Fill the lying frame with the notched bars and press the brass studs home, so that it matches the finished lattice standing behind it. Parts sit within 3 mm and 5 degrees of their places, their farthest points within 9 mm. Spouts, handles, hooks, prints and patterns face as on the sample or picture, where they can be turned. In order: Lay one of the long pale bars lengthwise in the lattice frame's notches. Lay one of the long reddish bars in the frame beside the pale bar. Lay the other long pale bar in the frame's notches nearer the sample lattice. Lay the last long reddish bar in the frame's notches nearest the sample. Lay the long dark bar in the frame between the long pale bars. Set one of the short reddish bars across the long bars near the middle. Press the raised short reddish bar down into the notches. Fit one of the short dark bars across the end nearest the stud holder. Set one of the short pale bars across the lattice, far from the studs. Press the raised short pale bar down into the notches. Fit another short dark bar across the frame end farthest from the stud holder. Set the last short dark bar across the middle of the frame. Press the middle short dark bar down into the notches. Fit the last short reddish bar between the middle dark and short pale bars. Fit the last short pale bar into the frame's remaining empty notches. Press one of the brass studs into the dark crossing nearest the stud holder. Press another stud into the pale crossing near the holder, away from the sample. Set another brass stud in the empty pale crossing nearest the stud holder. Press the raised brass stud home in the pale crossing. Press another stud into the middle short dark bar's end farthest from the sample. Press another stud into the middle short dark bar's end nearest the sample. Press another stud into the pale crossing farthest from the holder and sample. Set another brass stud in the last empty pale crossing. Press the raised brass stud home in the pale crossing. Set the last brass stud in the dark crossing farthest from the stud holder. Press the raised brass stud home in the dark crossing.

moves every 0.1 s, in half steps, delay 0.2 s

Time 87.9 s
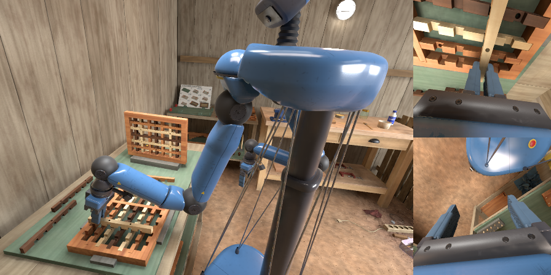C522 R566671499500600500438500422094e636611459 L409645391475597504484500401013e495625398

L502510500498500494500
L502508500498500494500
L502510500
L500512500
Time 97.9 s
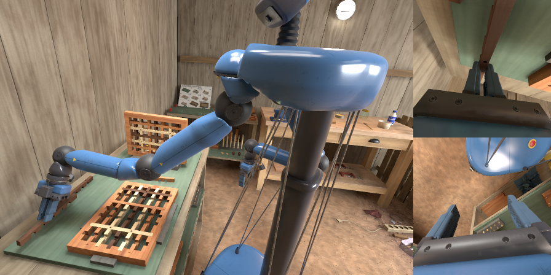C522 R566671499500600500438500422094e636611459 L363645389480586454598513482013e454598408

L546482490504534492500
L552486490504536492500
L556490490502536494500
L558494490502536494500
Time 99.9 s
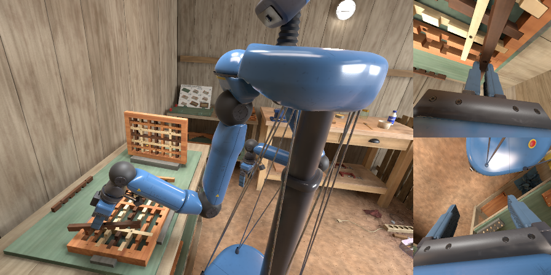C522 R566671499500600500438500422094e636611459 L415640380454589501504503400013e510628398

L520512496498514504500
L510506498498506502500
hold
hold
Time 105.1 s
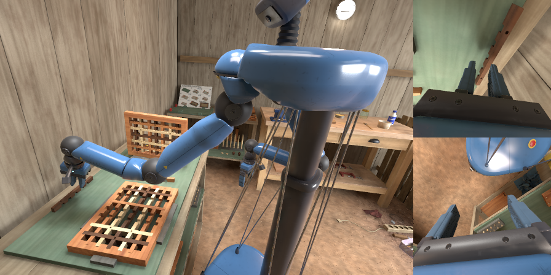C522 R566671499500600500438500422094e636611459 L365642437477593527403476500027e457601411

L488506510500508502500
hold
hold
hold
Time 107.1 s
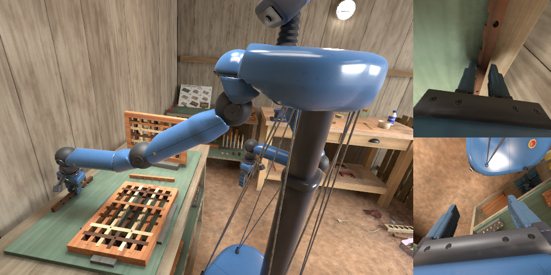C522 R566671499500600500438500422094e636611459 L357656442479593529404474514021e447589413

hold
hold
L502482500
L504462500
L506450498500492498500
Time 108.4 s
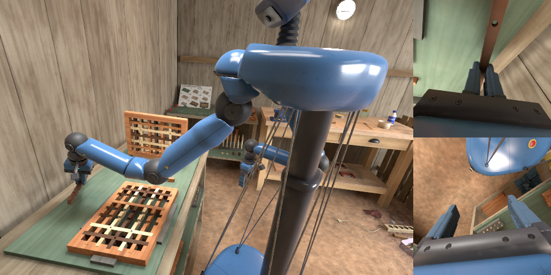C522 R566671499500600500438500422094e636611459 L372639436477594523404482478013e460604411

L576498468502462492500
L574502470504464492500
L570502470504464492500
L566502470502462494500
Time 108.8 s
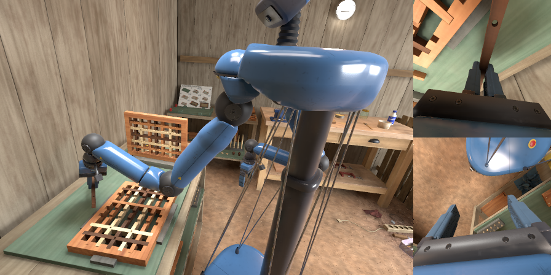C522 R566671499500600500438500422094e636611459 L389638429475595519414487451013e474614408

L564504472502462494500
L564506474504462494500
L564508474504462496500
L564510472504462496500
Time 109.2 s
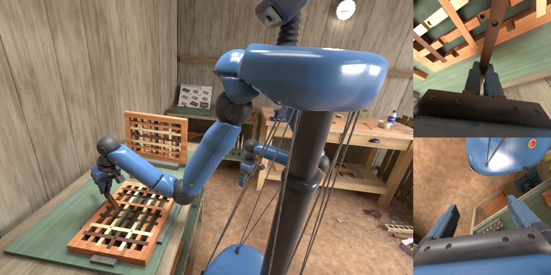C522 R566671499500600500438500422094e636611459 L403639423475596514431492428013e486621406

L562510472504462496500
L562512472504462496500
L562516474502464496500
L560518476502466496500
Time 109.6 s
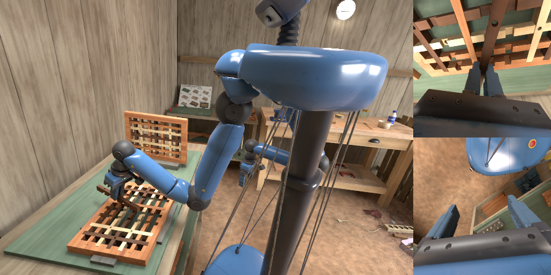C522 R566671499500600500438500422094e636611459 L417641416474596510455496411013e499626404

L556518476504466496500
L544516482502474498500
L530512488502484498500
L514506494500492498500
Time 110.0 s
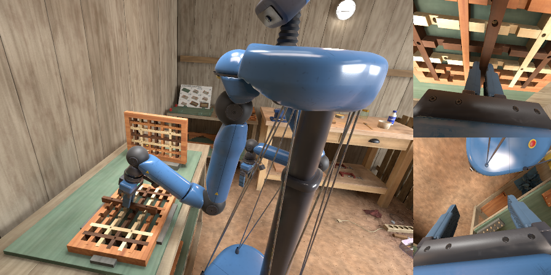C522 R566671499500600500438500422094e636611459 L430645411474597505479500402013e512628403

hold
L498500500500500500500
hold
hold
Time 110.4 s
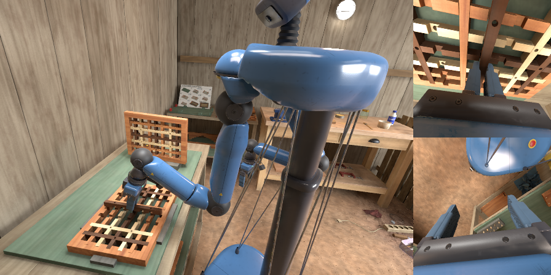C522 R566671499500600500438500422094e636611459 L433646410475597504484500401013e517629402

L500500500502500502500
L498500502502498506500
L496502502502498506500
L496502502502500504500
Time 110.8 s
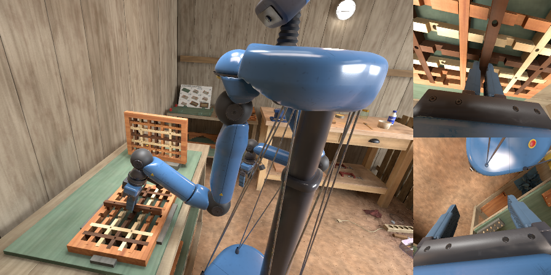C522 R566671499500600500438500422094e636611459 L432646410474596505485501401013e517629402

L498508500502500502500
L500512500
L504510500
L508508498
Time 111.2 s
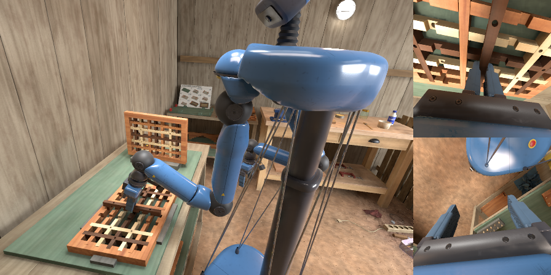C522 R566671499500600500438500422094e636611459 L432648410471596506485502401013e519629402

L506510500500500496500
L502510500498500492500
hold
hold
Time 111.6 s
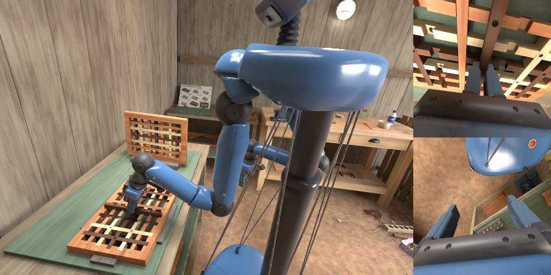C522 R566671499500600500438500422094e636611459 L433650410473596505485501401013e520629402

hold
L500502500500500498511
hold
L500504500
hold
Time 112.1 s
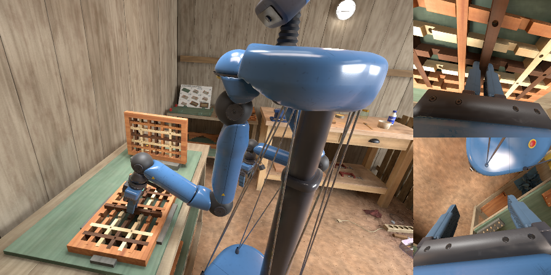C522 R566671499500600500438500422094e636611459 L433650410474597505485501401013e519629402

hold
L500496500
L500478502
L500464506
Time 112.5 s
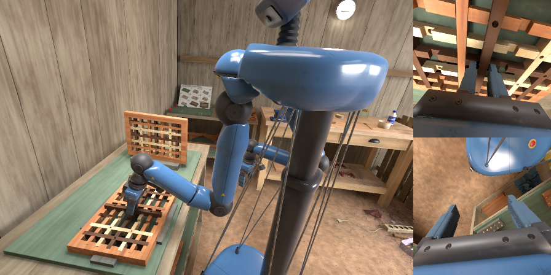C522 R566671499500600500438500422094e636611459 L433651410475597505485501401024e519629402

L502476516
L504494524
L502508518
L502514506
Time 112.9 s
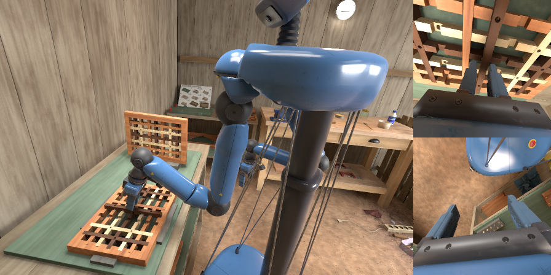C522 R566671499500600500438500422094e636611459 L433646411475597505485501401024e517629402

L500520500
L502524500
L502528500
L500524500
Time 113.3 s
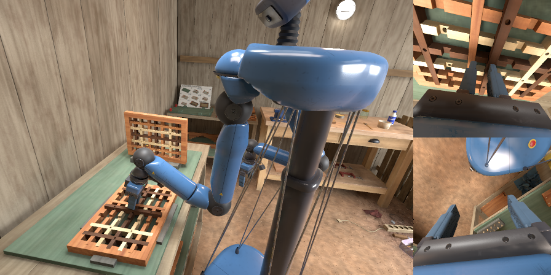C522 R566671499500600500438500422094e636611459 L433648414475597505485501401024e518629402

L500516500
hold
hold
R498498500500500500460 L500498500
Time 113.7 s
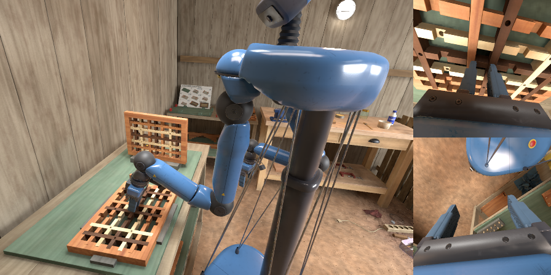C522 R567671499500600500438500422094e636611459 L433651414474596504485501401024e520629402

R498498500500500500460 L502480502
R498498500500500500460 L514462510502504502500
R500500500 L534458524500510502500
L560474540498512502500
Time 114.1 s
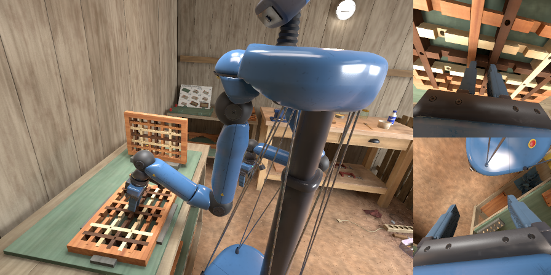C522 R566671499500600500438500422094e636611459 L433649414475597505485501401024e519629402

R502500500500500500460 L580490552496510502500
R502500500500500500460 L590504556496510500500
R500500500500500500473 L592512556498510498500
L592516556498510496500
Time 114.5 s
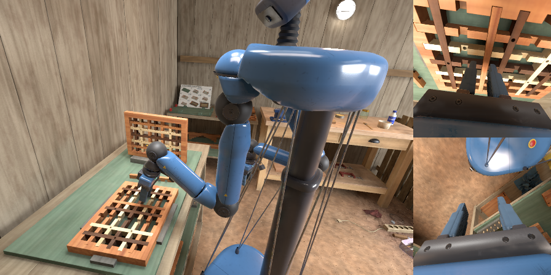C522 R566671499500600500438500422051e636611459 L446643422473596505478499403024e526629400

L592516554498510496500
L594514554498510496500
L596512554500512496500
L596512552500512496500
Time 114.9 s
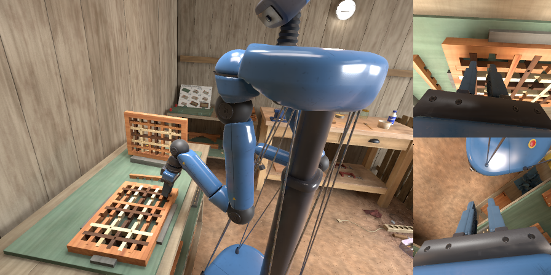C522 R566671499500600500438500422024e636611459 L466646434475597504470497405024e537627390

L598512546500512496500
L598514534500514494500
L592516518500516488500
L570526490496518482500
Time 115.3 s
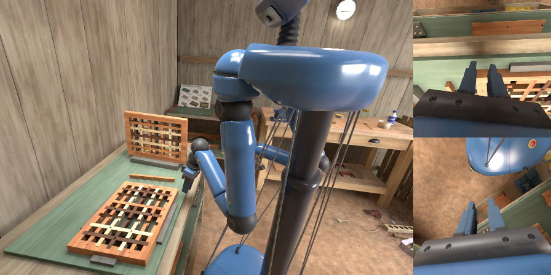C522 R566671499500600500438500422024e635611459 L487649445477597505462496407024e535625378

L544536462492518478500
L516552438492518480500
L500562422494518482500
L502564418494516486500
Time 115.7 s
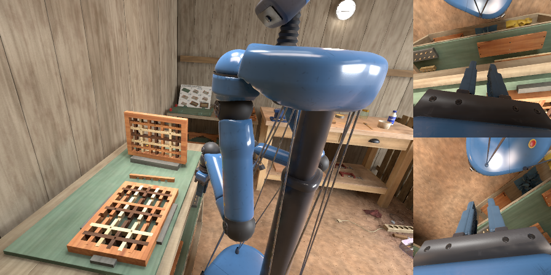C522 R566672499500600500438500422024e635611459 L502654443489599504450498413024e533622369

L508558426496514492500
L510542444498510498500
L512526462500506500500
L508514480500504500500
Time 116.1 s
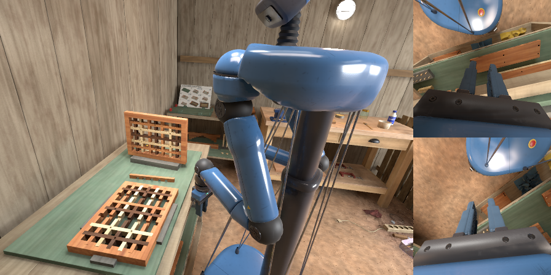C522 R566671499500600500438500422024e635611459 L503668426500600500440500420024e552615363

hold
hold
hold
hold
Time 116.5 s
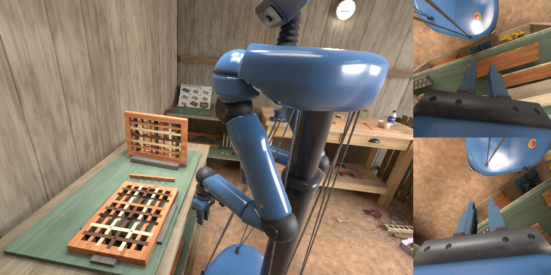C522 R566671499500600500438500422024e636611459 L505671421500600500437500422024e558611362

hold
B501499506
B501498516
B502497528
B503496538
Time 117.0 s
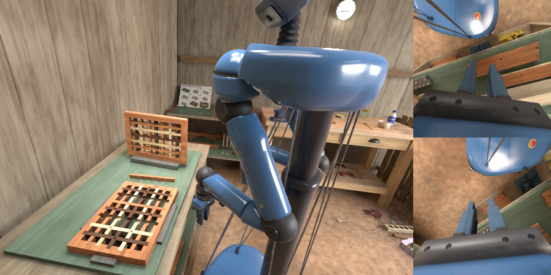C522 R566671499500600500438500422024e635611459 L505671421500600500438500422024e558611362

B504495548
B504494557
B504493564
B505492570
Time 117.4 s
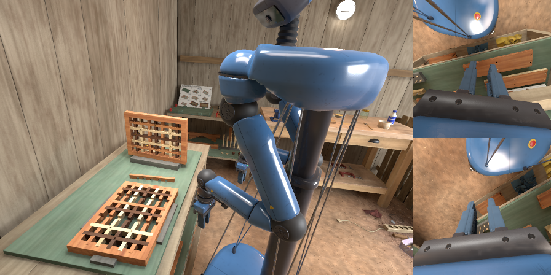C522 R559671500500600500447500415024e632611468 L506671416500600500447500415024e566611363

B505492574
B506492577
B506492578
B506492576
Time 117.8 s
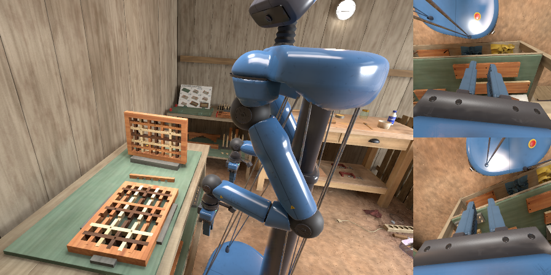C522 R545671500500600500466500406024e623611484 L511671406500600500466500406024e581611367

B505493573
B505493569
B504494563
B504494555
